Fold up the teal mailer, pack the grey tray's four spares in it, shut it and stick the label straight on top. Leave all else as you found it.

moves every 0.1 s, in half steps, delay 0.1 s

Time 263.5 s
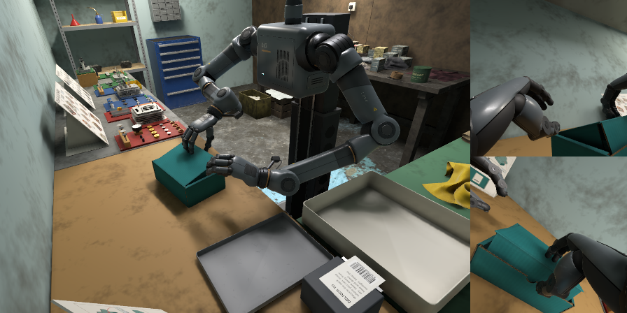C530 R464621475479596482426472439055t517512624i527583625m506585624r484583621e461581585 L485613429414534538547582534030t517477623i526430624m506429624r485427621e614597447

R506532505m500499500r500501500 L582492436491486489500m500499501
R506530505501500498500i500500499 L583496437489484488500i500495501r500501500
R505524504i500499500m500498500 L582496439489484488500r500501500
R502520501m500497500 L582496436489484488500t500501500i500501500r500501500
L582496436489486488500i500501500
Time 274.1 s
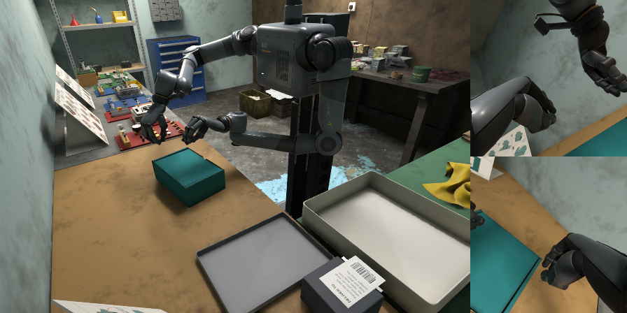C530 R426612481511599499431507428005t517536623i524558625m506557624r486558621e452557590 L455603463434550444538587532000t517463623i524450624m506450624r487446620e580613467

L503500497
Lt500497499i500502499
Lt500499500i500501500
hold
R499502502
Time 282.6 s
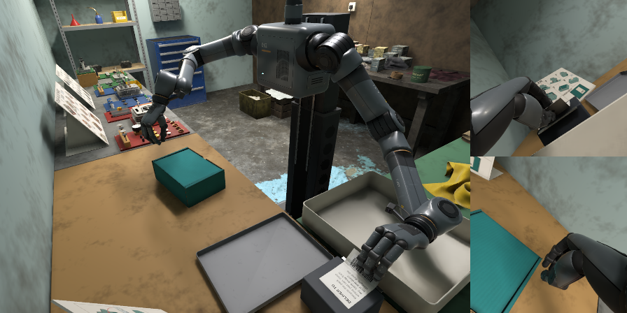C530 R426613481511599499431507428005t517536623i524558625m506557624r486558621e452558590 L566625346433564462556577532000t517459623i524446624m506446625r487449621e621595453

L487474494496500507500
L485472493498500506500
L485470490498500506500
L488468492496500507500
L490464494495500509500
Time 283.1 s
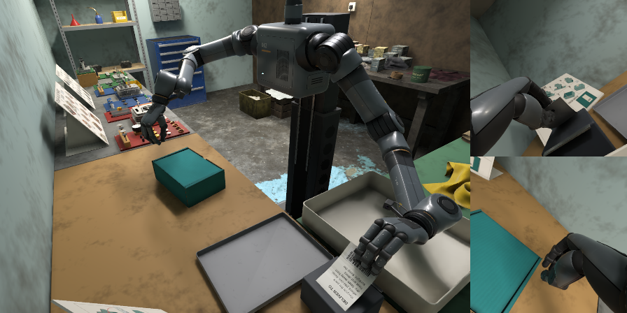C530 R426613481511599499431507428005t517536623i524558625m506557624r486558621e452558590 L562617344430559461551581529000t517458623i524445624m506446625r487450620e620596452

L490460494495498509500
L491456495493500508500
L496452499493500508500
L502450501496500507500
L503468503
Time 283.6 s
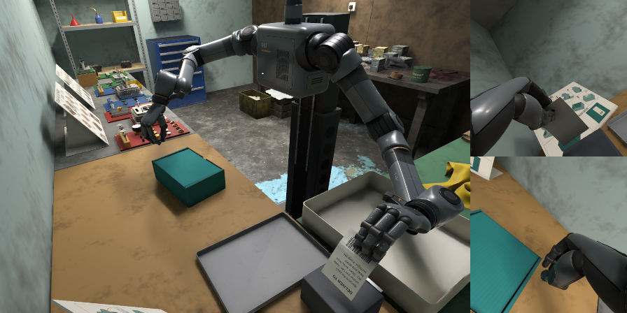C530 R426613481511599499431507428005t517536623i524558625m506557624r486558621e452557591 L560605343425551457545586525000t517458623i524445624m506446625r487450620e620596452

L502490501499500502500
L500500500
hold
L495500506t502492498e495506506
L471500533500498500500e497518531
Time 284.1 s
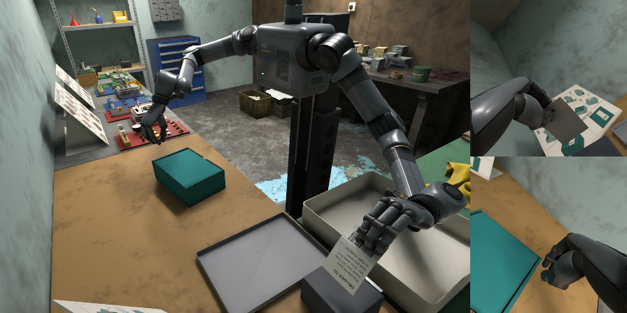C530 R426613481511599499431507428005t517536623i524558625m506557624r486558621e452558590 L560602343425550457544586525000t517458623i524445624m506446625r487450620e621595452

L445500563501496498500t502493498i500504499m500503498e503524558
L432498579504492493500t502494498
L429496582506488490500
L431496580508488488500t501494498m500503499
L429496579506488487500
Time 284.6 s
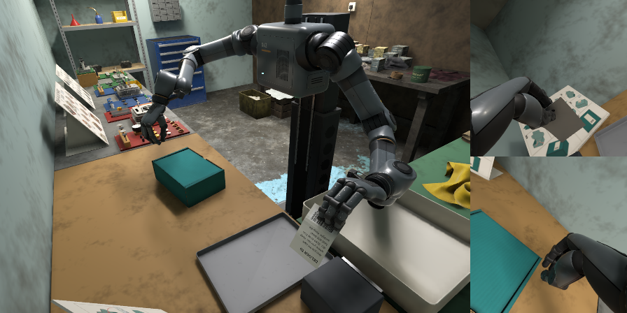C530 R426613481511599499431507428005t517536623i524558625m506557624r486558621e452557590 L544602361431556454547583531000t517459623i524445624m506446625r487450620e623599467

L429496579505488488500
L429496579505488488500
L429498579505490488500
L429498579505492491500
L429498576504492493500e522468456
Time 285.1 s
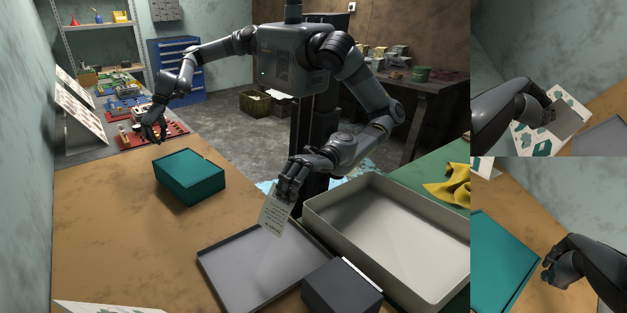C530 R426613481511599499431507428005t517536623i524558625m506557624r486558621e452557590 L527602381443565450551576540000t517459623i524445624m506446625r487450620e631594473

L429498576502492494500e508480448
L430500577501494496500e489498458
L430500577500496497500e471518469
L430498577e459532480
L432500576499498502500e448542492
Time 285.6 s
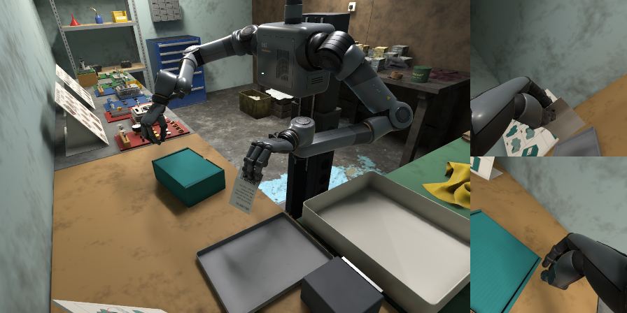C530 R426613481511599499431507428005t517536623i524558625m506557624r486558621e452557590 L506602404450569448552572545000t517459623i524445624m506446625r487450620e631591463

L432500576497498503500e442546503
L432502576497500503500e438546510
L432502576498504506500e439542516
L430502577495504509500e440538517
L433502577494504510500
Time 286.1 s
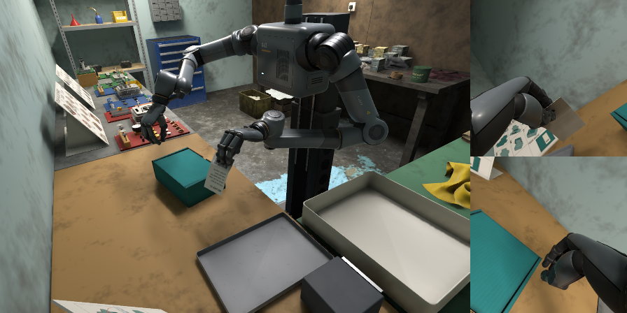C530 R426613481511599499431507428005t517536623i524558625m506557624r486558621e452557590 L488602425447565446549576543000t517459623i524445624m506446625r487450620e615604464

L434502576494506510500
L432502576494508510500
L432502576494508513500
L433504574493508515500
L433504574494508513500
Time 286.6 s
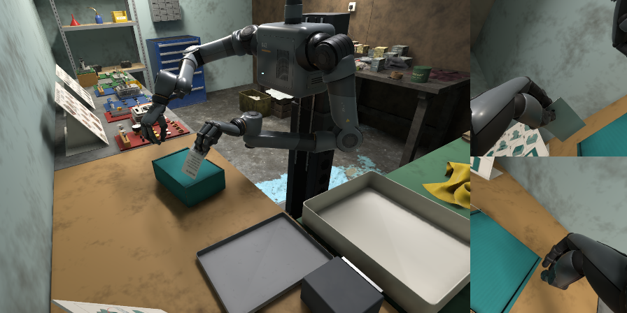C530 R426613481511599499431507428005t517536623i524558625m506557624r486558621e452557590 L469602446438555444542584536000t517459623i524445624m506446625r487450620e598611469

L433502574496504507500e427512511
L436500571e419508501
L461498545500500500500e446502495
hold
L503500500
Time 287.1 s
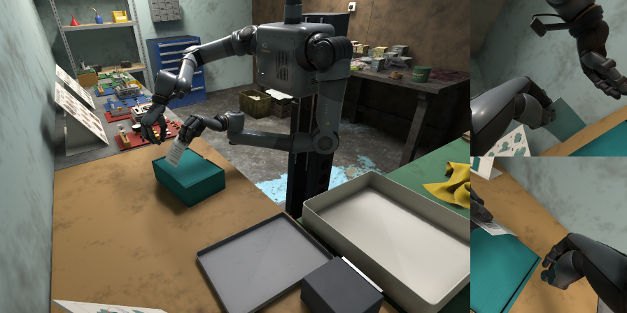C530 R426613482511599499431507428005t517536623i524558625m506557624r486558621e452557591 L454602462434550444538587532000t517459623i524445624m506446625r487450620e580614470

hold
hold
hold
L503530503t500495498
L510556506
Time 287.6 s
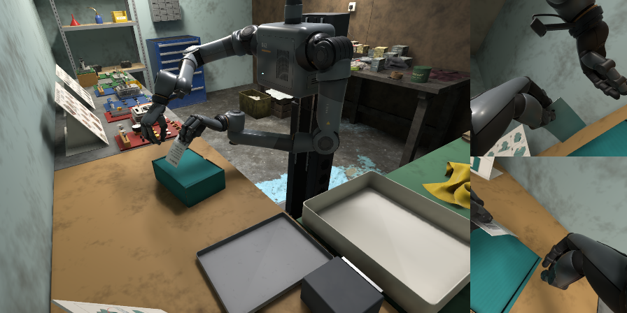C530 R426613481511599499431507428005t517536623i524558625m506557624r486558621e452557590 L454602462434550444539586533000t517459623i524445624m506446625r487450620e580614470

L515562510
L515554513
L517548514
L515544513
L514540512
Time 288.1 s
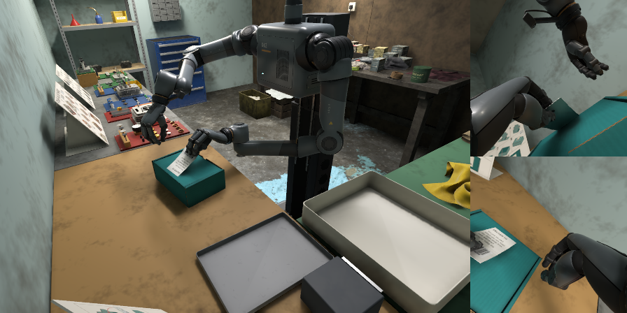C530 R426613481511599499431507428005t517536623i524558625m506557624r486558621e452557590 L458618466434550444538586533000t517459623i524446624m506446625r487450620e583614469

L512532510
L508518507
hold
L500500500
hold
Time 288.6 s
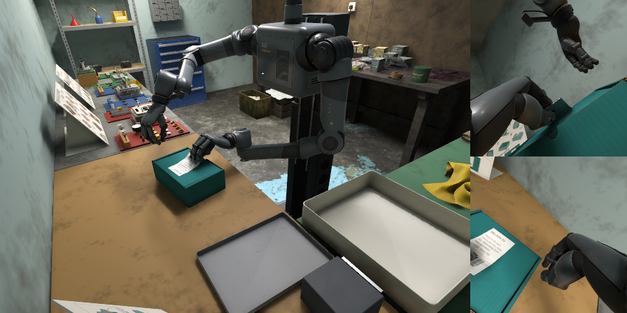C530 R426613481511599499431507428005t517536623i524558625m506557624r486558621e452557590 L460624467434550444539586533000t517459623i524446624m506446625r487450620e584614469

hold
hold
hold
L502498501
hold
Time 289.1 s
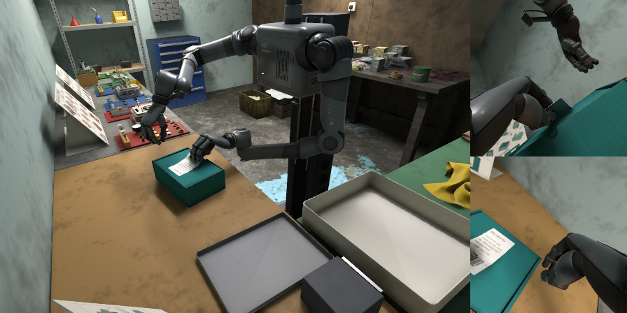C530 R426613481511599499431507428005t517536623i524558625m506557624r486558621e452557590 L460624467434551444539586533000t517459623i524446624m506446625r487450620e584614469

hold
R529508464
R556514429
R569518414
R569520414
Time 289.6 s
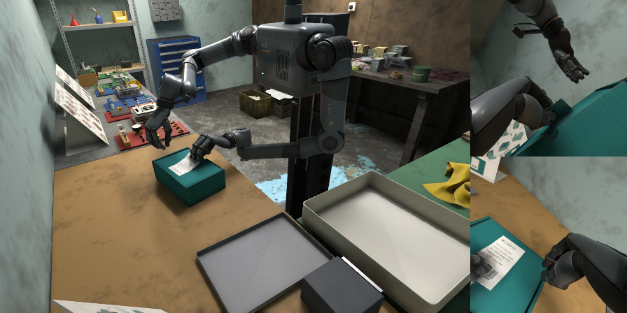C530 R432614474511599499431507428005t517536623i524558625m506557624r486558621e451561584 L460624468434551444539586533000t517459623i524446624m506446625r487450620e584614469

R567530420
R560540431e513526430 L500498500t501496499i500503499m500502499
R543546453 L498492496t500499500i500501500m500501500
R525542474 L495486493t500501500i500499500m500499500r500499500
R511528491 L495490496t500501500i500499500m500498500r500498500
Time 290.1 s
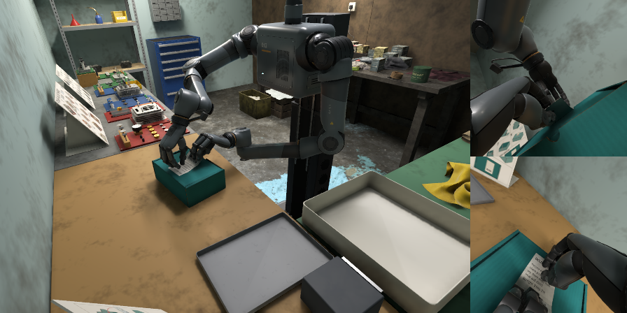C530 R448623455511599500431507428005t517536623i524558625m506557624r486558621e454568565 L460623467434551444539586533000t517459623i524445624m506446625r487450620e584614469

Rm500501501 Lt500502500i500498500m500498500r500497500
Rt500501500i500499500m500502501 Lt500502500i500497500m500497500r500497500
Rt501505499i500498500m500501501 Lt500506500i501494500m500493500r499493500
Lt500509500i501493500m500492500r499492500
Rt500498501i500502501m500502502 Lt500510500r499491500
